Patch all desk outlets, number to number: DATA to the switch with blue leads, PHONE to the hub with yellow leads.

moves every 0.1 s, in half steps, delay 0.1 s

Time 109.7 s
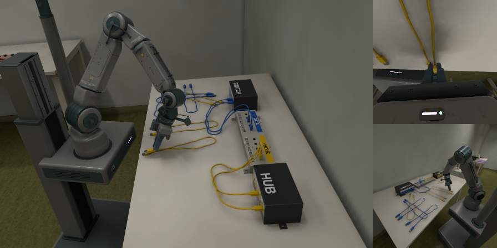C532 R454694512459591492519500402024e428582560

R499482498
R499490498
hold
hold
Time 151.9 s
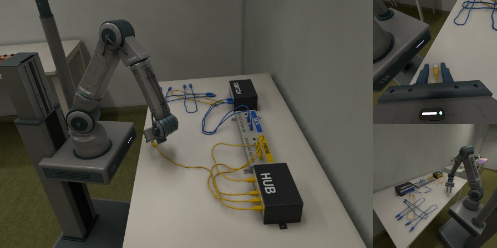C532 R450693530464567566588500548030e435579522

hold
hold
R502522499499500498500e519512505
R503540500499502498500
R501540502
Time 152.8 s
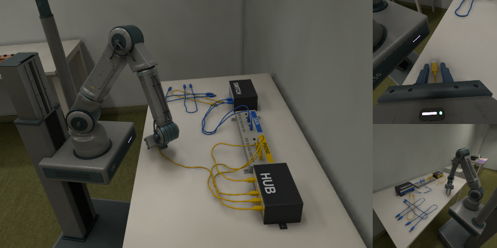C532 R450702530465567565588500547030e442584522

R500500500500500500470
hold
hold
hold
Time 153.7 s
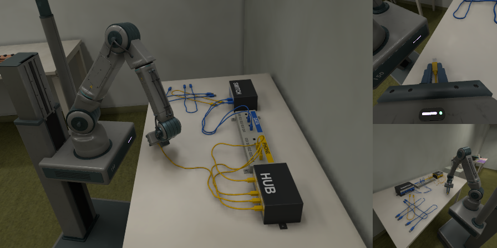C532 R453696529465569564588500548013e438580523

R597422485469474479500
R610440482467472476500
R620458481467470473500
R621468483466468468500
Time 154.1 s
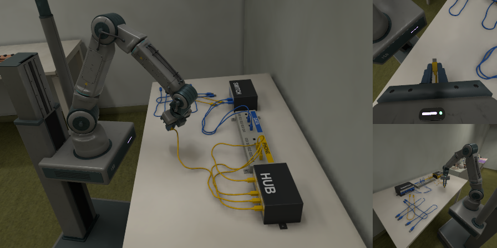C532 R473679526467585541577500563013e428574529

R621474483467466463500
R619474484467466460500e509508529
R617474484470464457500e507506528
R615476485473464455500
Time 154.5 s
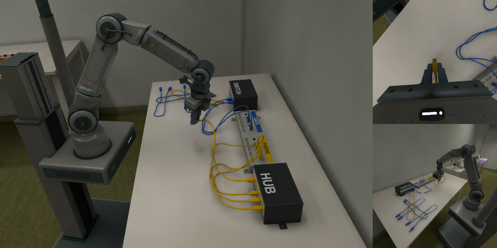C532 R499672522484598511560500580013e430576534

R614476481476464452500
R614478481479464453500
R614478481482466453500
R613482479484466453500
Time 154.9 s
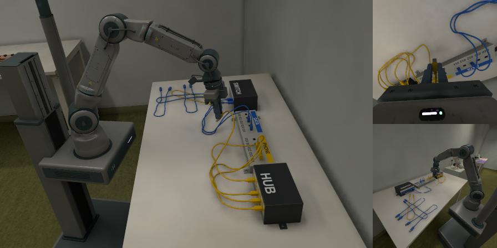C532 R524666519517598494536500593013e432577537

R613492476487466453500
R609510477491468455500
R584552482497472459500
R551588486498476463500
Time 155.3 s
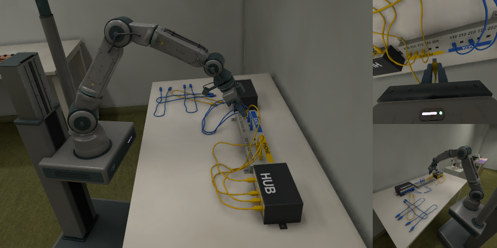C532 R548664515550586493513500599013e437580533

R518600487497482474500
R501588486498490486500
R496554480
R498520473
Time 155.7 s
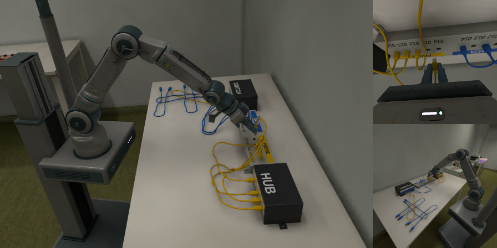C532 R555682513567574500500501600013e445586518

R497504481
hold
hold
hold
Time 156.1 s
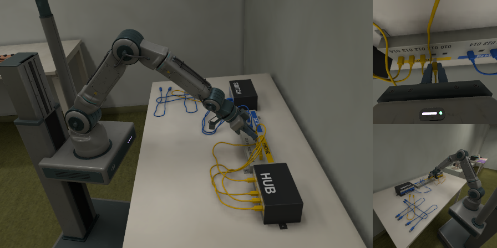C532 R554685509567574500500500600013e445587514

hold
R499508498498498488500
R499516498496498480500
R497518497498500486500
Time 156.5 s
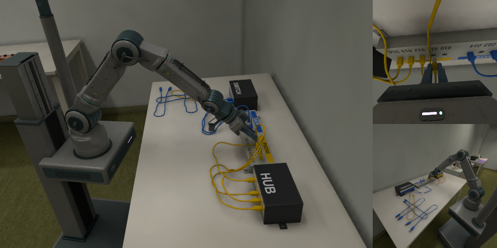C532 R554686509571571500499501600013e445587512

R500518500
R500524500
R500526500500500503500
R501522502
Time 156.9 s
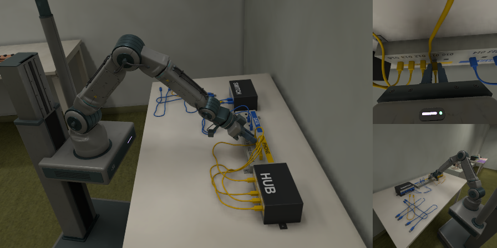C532 R554690508574567499499502600013e446590506

hold
R500518500
hold
R500518500
R500526500
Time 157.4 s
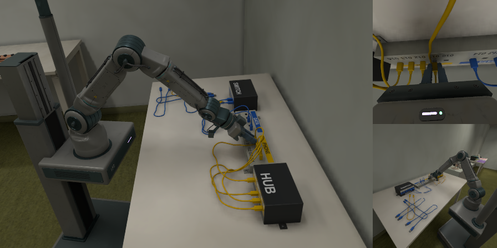C532 R554690509574567499499502600013e447590506

R500532500501500507500
R500540500500500510500
R500544500
R500546500500500510500
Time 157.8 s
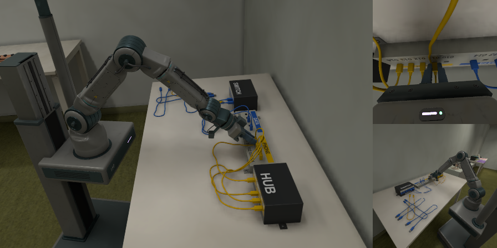C532 R554692509574568499499503600013e448591506

R498546501502500512500
R498548501
R497544500
R497526500501498507500
R497508500503498503500
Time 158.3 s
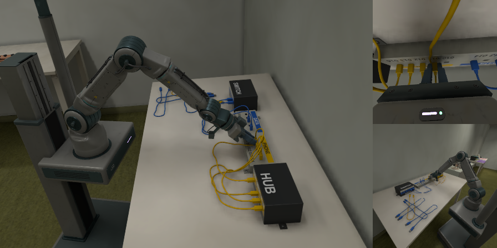C532 R554692509574567499500502600013e448591506

R497504500501500502500
hold
R497502500500500503500
hold
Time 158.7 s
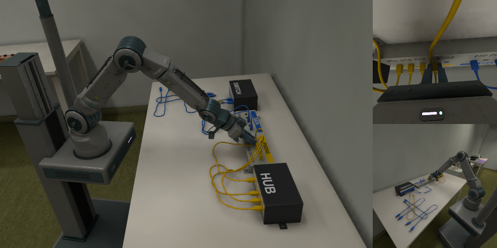C532 R554692509574567499499502600013e447591505

hold
R497502500501500502510
hold
hold
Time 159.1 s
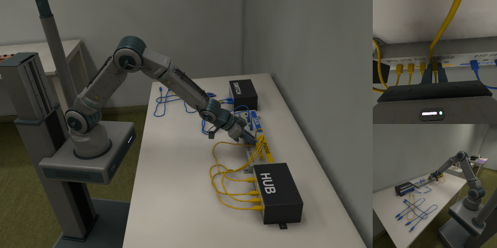C532 R554692509574568499499502600021e447591505

R500504500498500501500
R496498501
R474476500
R453448503
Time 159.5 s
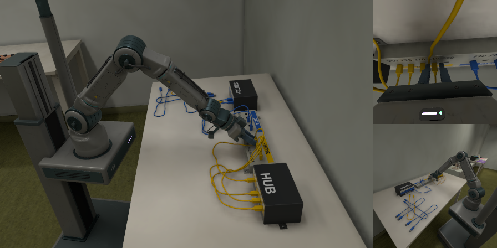C532 R554692509573568499499502600023e447590506

R445414515501500502500
R450400531501500504493
R465418561501500507500
R476448587502498509500
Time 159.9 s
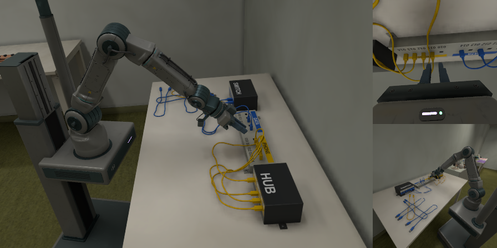C532 R543676512573569499499502600016e433578512

R482476603500498510500
R478496609500500510500e485494595
R477508620499500511500e488502588
R477514623499498511500e489508587
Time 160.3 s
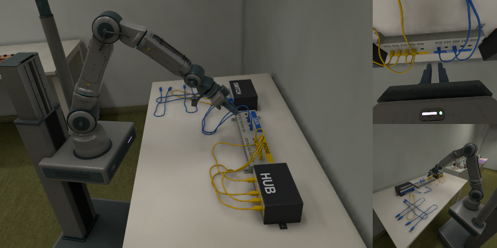C532 R538669533568574501498501600016e427574533

R475514630500498513500e488512588
R474516631502498514500e488514586
R474516631500498513500e490518581
R474516631500498513500
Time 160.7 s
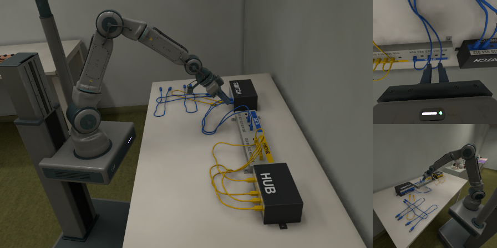C532 R533672560560580501496501600016e424576551

R475516630500498513500
R477516628500498513500
R475516630500498513500
R474516628500498513500
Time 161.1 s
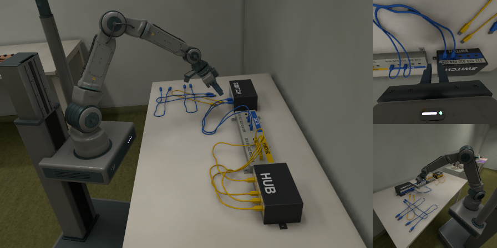C532 R527676588552585502495501600016e422581567

R475520627500498513500
R477528626500498510500
R477540613500498510500
R482554591501498507500
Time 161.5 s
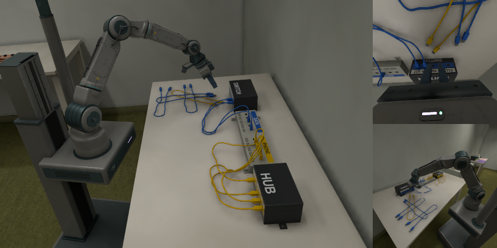C532 R522680616544590502494500600016e423590580

R489558561501498504500
R494550539
R497534521
hold
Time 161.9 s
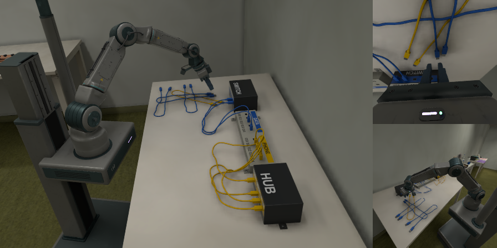C532 R519692631540591503493500600016e426600589

R498502501
hold
hold
hold
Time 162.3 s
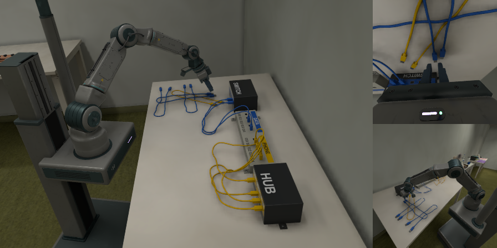C532 R518694632540591503493500600016e426601590

R483520498500498500500
R469538497
R474538500500498500500
R492528499
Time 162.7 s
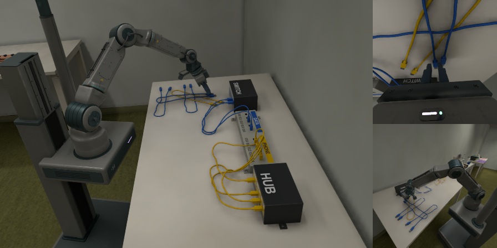C532 R514699632540591503492500600016e425601591

R500520500
R500512500
hold
R500512500498500501515
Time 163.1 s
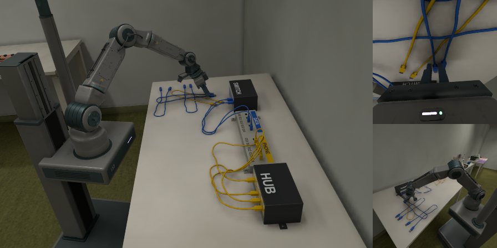C532 R514701632541591504491499600016e425601591

R499512506
R499512511
hold
R501512507498500501493
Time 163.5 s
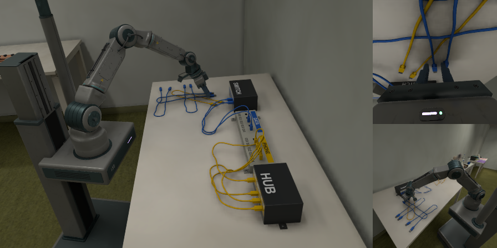C532 R514701633541591504491499600030e425602592

R514514498
R528514490
R528514490
hold
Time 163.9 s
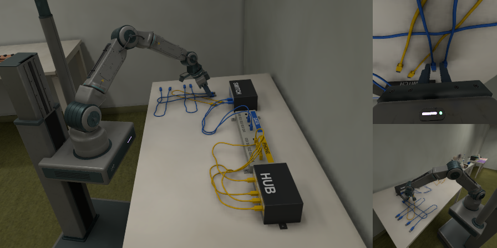C532 R517701633541591505491499600023e427603592

R508514494
hold
hold
hold
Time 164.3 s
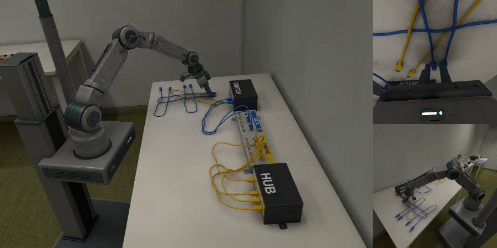C532 R517701633540591505491499600023e428603591

hold
R505504493
R505494493496502501495
R505494496
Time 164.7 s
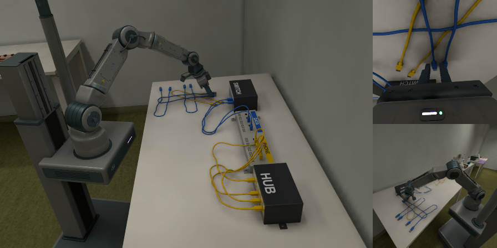C532 R518701632540592504491499600021e428603591

R504498499
R503508500
R500516500
R498514501
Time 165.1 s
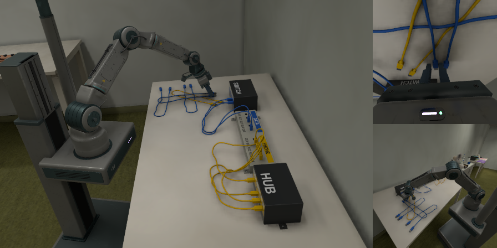C532 R519702632540592503492500600018e428604591

R498506501500498500500
hold
hold
R502498499
hold
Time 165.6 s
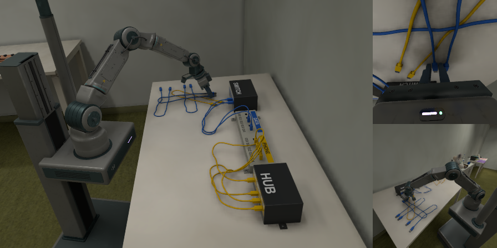C532 R518703632540592503491500600018e428605592

hold
hold
R500500500500500500482
hold
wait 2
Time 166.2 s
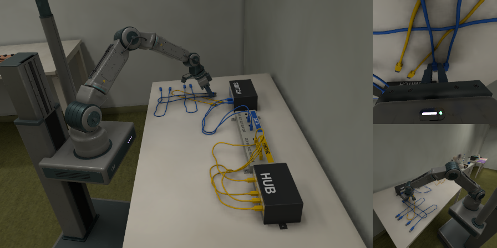C532 R518703632540592503491500600013e429605592

R500484500e491496502
R502454499500502500500
R509422495502504499500
R521402488500506500500
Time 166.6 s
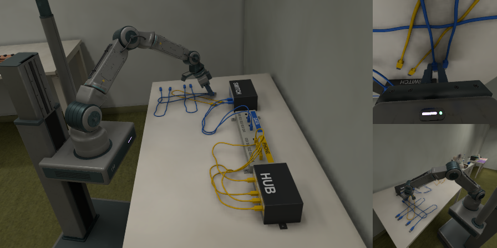C532 R519699632540592503491500600013e427603591

R542414481500508500500
R565450472500510500500
R562500472500508500500
R537544482
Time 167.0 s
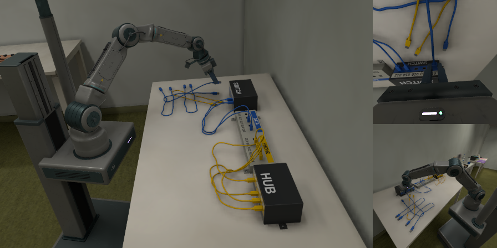C532 R527682628540592501497500600013e430601587

R512560495
R503552500
R500532500
R499514498
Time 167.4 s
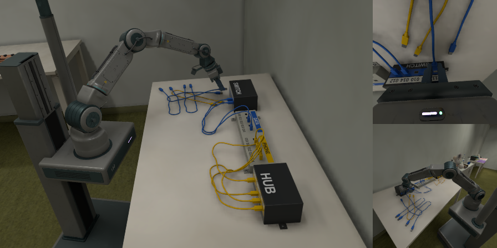C532 R532692626540591501499500600013e435606588

hold
hold
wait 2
R508500501499504496500
R518500500499506493500
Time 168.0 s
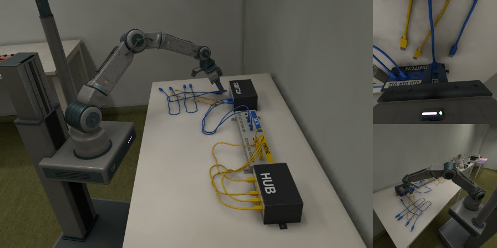C532 R532694626540591501499500600013e435607588

R520500502498504494500
R520500499
R522500498500500497500
R524500498
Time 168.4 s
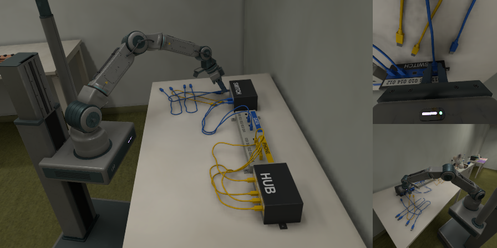C532 R536694626544590498501501600013e436610590

R519500497500500497500
hold
R513500497
hold
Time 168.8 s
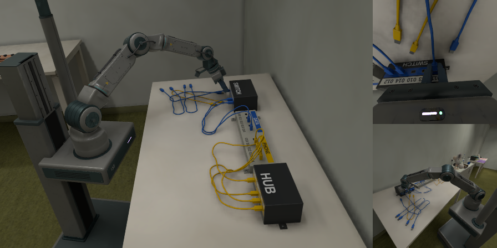C532 R538694626544590498501501600013e438611590

hold
R517500496501500494500
R523500494501500492500
R529500491
R532500492500500490500
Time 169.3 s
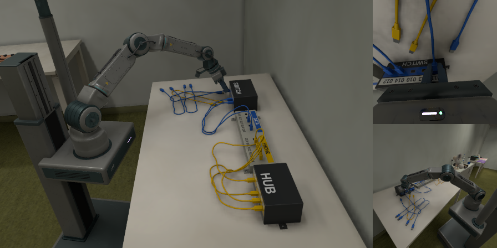C532 R538694626545589499501501600013e438612590

R534500490
R536500491500502490500
R539500491
R535500492
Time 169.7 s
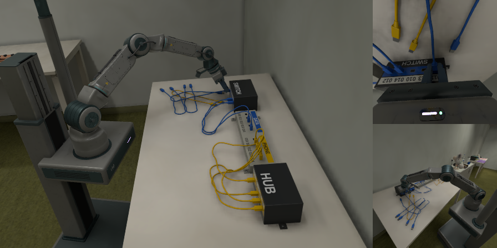C532 R539694626545589499501501600013e438612590

R521500493501502494500
R506500495502502499500
R505500496
R503500495
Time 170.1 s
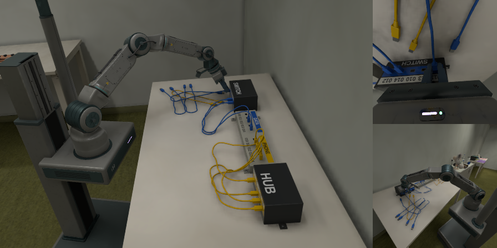C532 R539694626545589499501500600013e438612590

R505500493499502498500
R505500496
hold
R502500499500500500500
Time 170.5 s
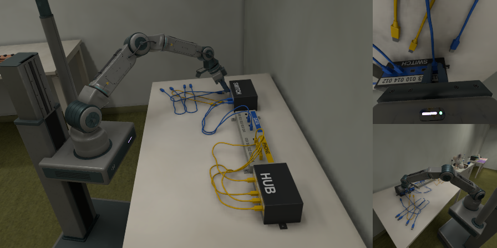C532 R539694626545589499501500600013e438611590

hold
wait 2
R500500500 B500500500
hold
hold
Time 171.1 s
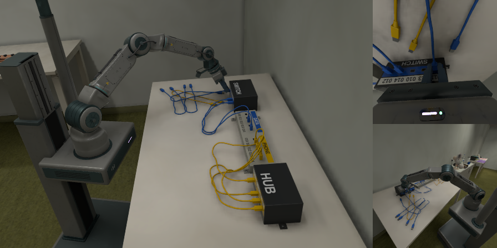C532 R539694626545589499501500600013e438611589

hold
R502500499500500500510
hold
hold
R490484500
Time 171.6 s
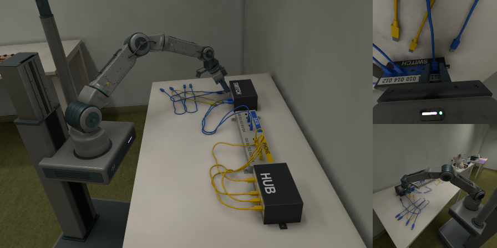C532 R539694626545589499501500600023e438611589

R479458499499502498500
R475430492
R482410481
R496406467
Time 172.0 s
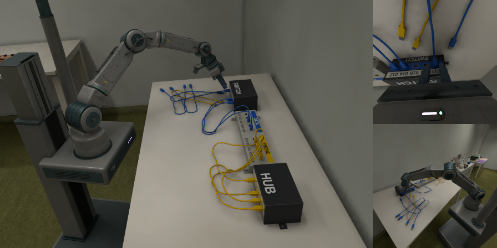C532 R536686626546589499501501600023e434606588

R512414459
R522430458
R523444462
R516462476
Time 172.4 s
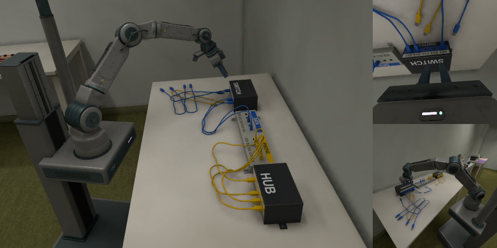C532 R538668618546589499501501600023e433597581

hold
R502498499
hold
hold
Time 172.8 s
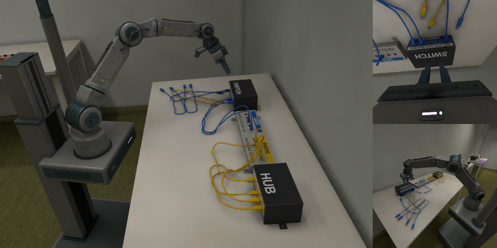C532 R540663615545589499501501600023e434596579

B495500500
B482500500
B466500500
R494496499500500500500 B454500500
